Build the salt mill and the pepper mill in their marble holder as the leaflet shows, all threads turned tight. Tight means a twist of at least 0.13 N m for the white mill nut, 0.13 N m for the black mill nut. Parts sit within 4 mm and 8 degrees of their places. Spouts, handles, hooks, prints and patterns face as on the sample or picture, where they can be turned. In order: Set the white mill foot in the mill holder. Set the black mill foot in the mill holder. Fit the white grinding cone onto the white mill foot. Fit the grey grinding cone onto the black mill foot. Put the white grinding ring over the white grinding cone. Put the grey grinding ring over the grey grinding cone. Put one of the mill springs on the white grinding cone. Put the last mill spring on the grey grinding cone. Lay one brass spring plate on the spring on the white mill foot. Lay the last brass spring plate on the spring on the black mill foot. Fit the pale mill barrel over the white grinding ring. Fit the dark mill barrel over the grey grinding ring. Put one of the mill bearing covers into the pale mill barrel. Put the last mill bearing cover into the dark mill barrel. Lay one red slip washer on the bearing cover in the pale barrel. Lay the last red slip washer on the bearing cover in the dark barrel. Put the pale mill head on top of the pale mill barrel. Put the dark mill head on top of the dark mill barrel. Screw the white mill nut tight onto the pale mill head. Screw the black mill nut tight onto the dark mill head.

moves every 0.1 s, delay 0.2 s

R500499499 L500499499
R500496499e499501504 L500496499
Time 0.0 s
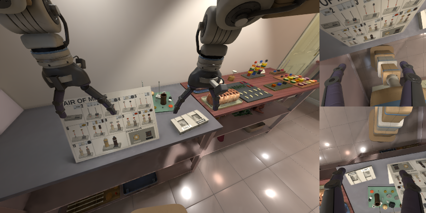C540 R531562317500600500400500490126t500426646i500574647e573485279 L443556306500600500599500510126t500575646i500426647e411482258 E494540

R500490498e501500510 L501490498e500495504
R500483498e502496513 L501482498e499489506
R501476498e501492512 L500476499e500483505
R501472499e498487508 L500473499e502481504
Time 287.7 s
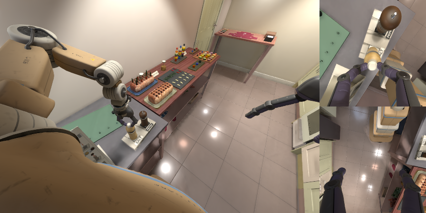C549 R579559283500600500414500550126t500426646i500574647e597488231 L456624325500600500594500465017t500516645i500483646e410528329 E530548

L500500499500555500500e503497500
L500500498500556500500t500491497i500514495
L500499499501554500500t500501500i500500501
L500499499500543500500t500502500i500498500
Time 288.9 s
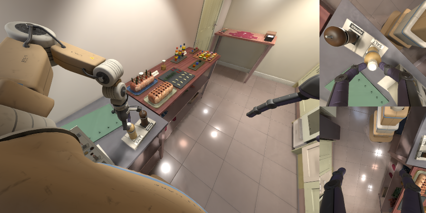C549 R579558283500600500414500550126t500426646i500574647e596487231 L456623325500600500515500401029t500523646i500477646e410527329 E530548

L500499499500443500500
L500499499500444500500
L500498498501444500500e502499501
L500499498501444500500
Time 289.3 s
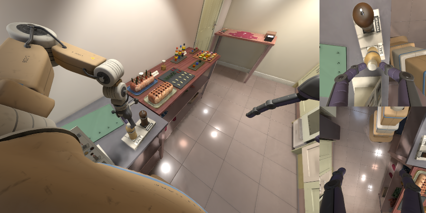C549 R579558283500600500414500550126t500426646i500574647e596488231 L456623325500600500587500452031t500524646i500477646e410527329 E530548

L501499498500444500500
L501498498500443499500
L500498499501443500500e501498501
L500499499500444500500
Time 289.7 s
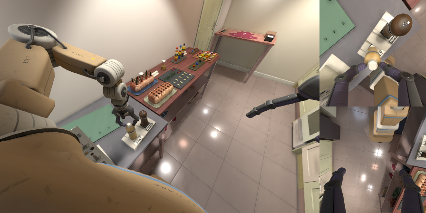C549 R579559283500600500414500550126t500426646i500574647e596488231 L456623325500600500598500522031t500524646i500477646e411528330 E530548

L501498499500445500500
L500498498500444500500
L500499498501443500500e502499501
L501499498501444500500
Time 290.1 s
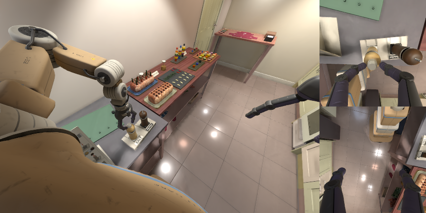C549 R579559283500600500414500550126t500426646i500574647e596488231 L456623325500600500540500592031t500524646i500477646e410529329 E530548

L501498498500444500500
L500498498500443500500
L500498499500443499500
L500499499500445499500e501500499
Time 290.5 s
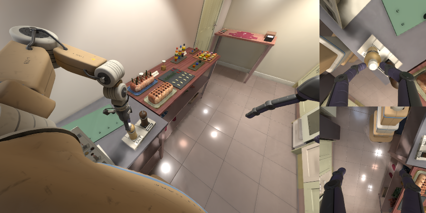C549 R579559283500600500414500550126t500426646i500574647e596488231 L456623325499600500458499591031t500524646i500477646e410529330 E530548

L500499498500445500500
L501498498500445500500
L501498498500445500500
L500499498500443500500e502499501
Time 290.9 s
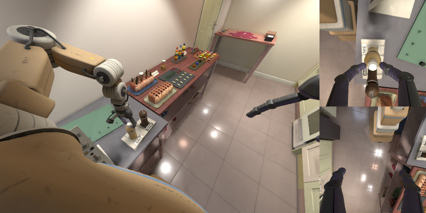C549 R579558283500600500414500550126t500426646i500574647e596487231 L456622325500600500405500531031t500524646i500477646e410528329 E530548

L500498499501443500500
L501498499501444500500
L500499498500443500500t500496500i500505500
L500499498500444499500
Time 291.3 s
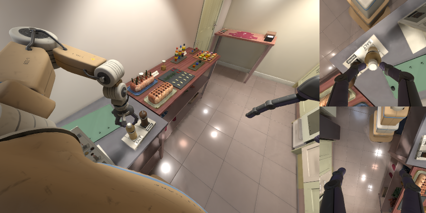C549 R579559283500600500414500550126t500426646i500574647e596488231 L456623325500600500413500450031t500524646i500477646e410529330 E530548

L500498498500456499500t500496500i500505500e501500499
L501498499500478500500t500496500i500505500
Lt500496500i500505500
Lt500498500i500504499
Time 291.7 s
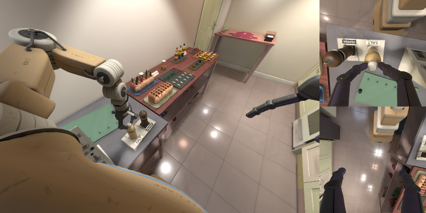C549 R579558283500600500414500550126t500426646i500574647e596488231 L456623325500600500457500410022t500520646i500481647e410529329 E530548

L500499498501500500500t500493497i500512495
Lt500487494i500519491
L500498498500500500500t500485493i500521490
Lt500485494i500522491
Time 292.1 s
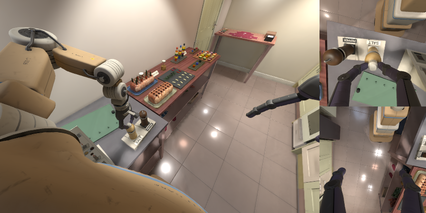C549 R579558283500600500414500550126t500426646i500574647e596488231 L456623325500600501458500409018t500518646i500483646e410529329 E530548

L501498499500501500500
L500498498500517500500i500521491
L500498498500539500500
L500498498500552500500
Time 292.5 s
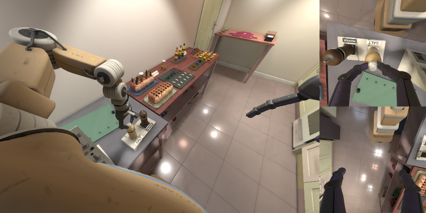C549 R579559283500600500414500550126t500426646i500574647e596488231 L456623325500600500449500414018t500518645i500484646e410529329 E530548

L500498499500555501500e504496501
L501498499500555501500
L501497498500557500500
L500498498500556500500
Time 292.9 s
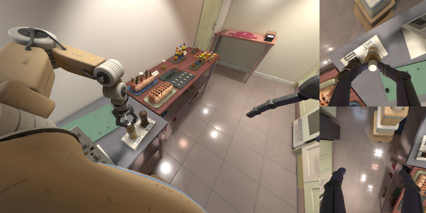C549 R579558283500600500414500550126t500426646i500574647e596487231 L456623325500600500403500477018t500518645i500484646e410528329 E530548

L500498498500555501500e503496502
L500498499500555501500
L501498499500557500500
L501498498500557500500
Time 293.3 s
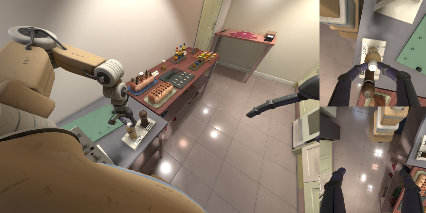C549 R579559283500600500414500550126t500426646i500574647e597488231 L456623325500600500417500556018t500518645i500484646e411529330 E530548

L500498498500557500500e502498500
L500498498500556500500
L501498498500557500500
L500498499501556500500
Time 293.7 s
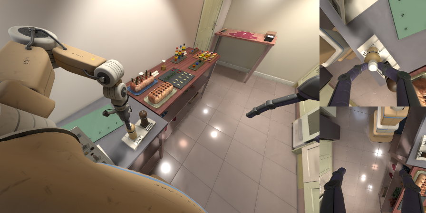C549 R579558283500600500414500550126t500426646i500574647e596488231 L456623325500600500487500599018t500518645i500484646e410528329 E530548

L500498499501556500500e503497500
L500498498500556501500
L501498498500556501500
L501498499500556500500
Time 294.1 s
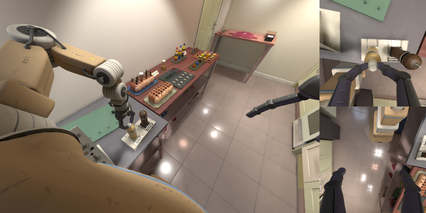C549 R579558283500600500414500550126t500426646i500574647e596488231 L456623325500600500565500576018t500518645i500484646e411527329 E530548

L500498499500556500500e501499500
L500498498500556500500
L500498498500556500500
L500498498500556500500e502497500
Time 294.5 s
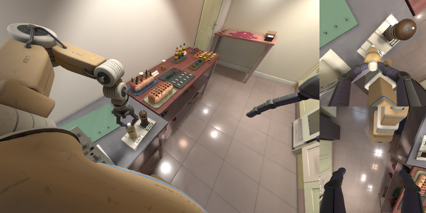C549 R579558283500600500414500550126t500426646i500574647e596487231 L456623325499600500599501513018t500518645i500484646e411527329 E530548

L501498498500556500500
L501498498500556500500
L501498499500557500500t500487495i500519492
L500498499500556500500t500494498i500509497e501498500
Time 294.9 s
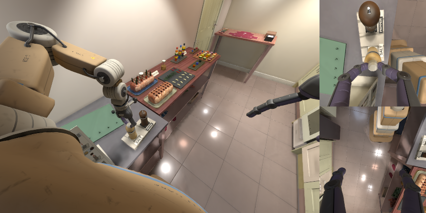C549 R579558283500600500414500550126t500426646i500574647e596487231 L456623325500600500577501436018t500518645i500484646e411526329 E530548

L500498498500555500500t500501500i500499500
L500498498500539500500t500503500i500497500
L500498498500517500500t500504500i500496500
hold
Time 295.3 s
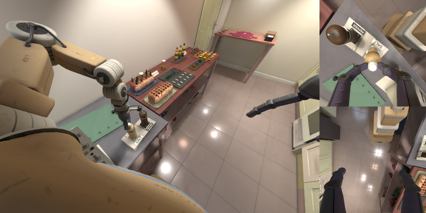C549 R579558283500600500414500550126t500426646i500574647e596487231 L456623325500600501502501400022t500520646i500482646e411526329 E530548

Lt500501500
hold
L501499499500499500500
L500499499500483500500
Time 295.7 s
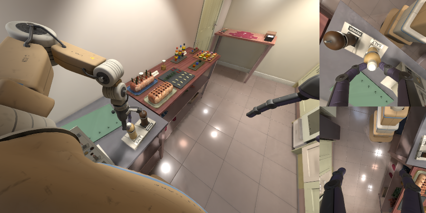C549 R579558283500600500414500550126t500426646i500574647e596488231 L456623325500600500499500400027t500522646i500479647e411526329 E530548

L500499499500461500500t500501500i500498500e502499501
L500499499500448500500
L500498499500444500500
L500498498500445500500t500501500
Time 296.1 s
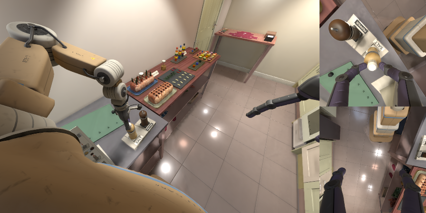C549 R579559283500600500414500550126t500426646i500574647e596488231 L456624325500600500536500407028t500523646i500478646e411527329 E530548

L500499498500444500500e502500500
L501499498500444500500
L501498498500444500500
L500498498500444500500
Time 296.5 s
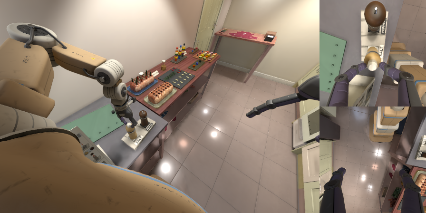C549 R579558283500600500414500550126t500426646i500574647e596487231 L456623325500600500596500473030t500524646i500477647e411527329 E530548

L500499498500444500500e502499501
L500498499501444501500
L501498499501444501500
L501499498500445500500
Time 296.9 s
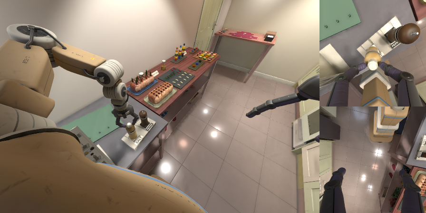C549 R579559283500600500414500550126t500426646i500574647e596488231 L456624325500600500589500545030t500524646i500477647e410528329 E530548

L500499498500444500500
L500498499501444500500e501501500
L500498499501444500500
L501498498500444500500e501498501
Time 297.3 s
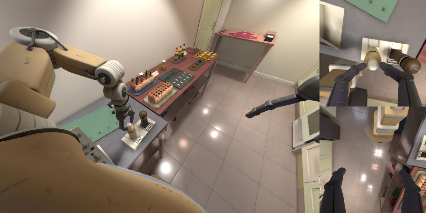C549 R579559283500600500414500550126t500426646i500574647e596488231 L456624325500600500528500596030t500524646i500477647e410529329 E530548

L501498498500444500500
L501499499500444500500
L500499499500444500500
L500498498500445500500
